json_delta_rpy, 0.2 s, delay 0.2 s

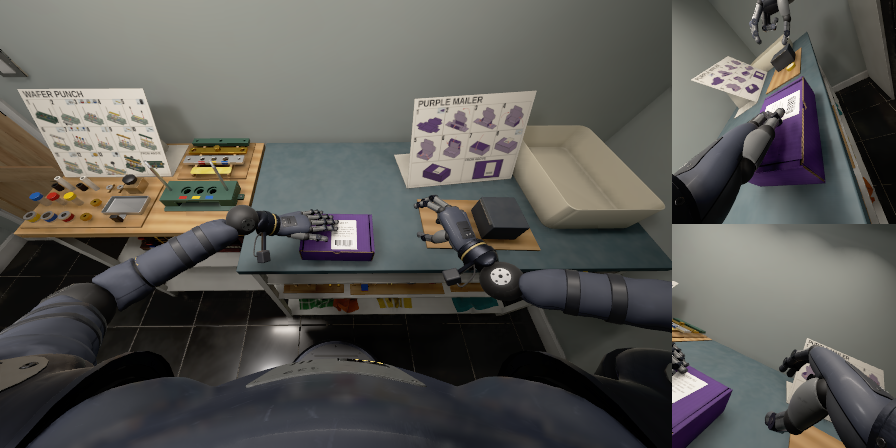R 455 -223 1048, 57 38 -73, 77 6 64, 61, tips 15 9 125, 24 84 125, 6 85 125, -10 40 66, -21 39 60. L 463 89 919, 7 -17 -98, -36 92 -18, 30, tips 56 -104 75, 27 -143 97, 4 -154 101, -18 -145 98, -40 -122 85. Base. Head 0 57. Camera 120 1 1547, 54 0 -84, 0 -100 0

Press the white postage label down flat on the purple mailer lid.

{"left": {"position": {"x": -3.2, "y": 25.9, "z": 18.3}}}
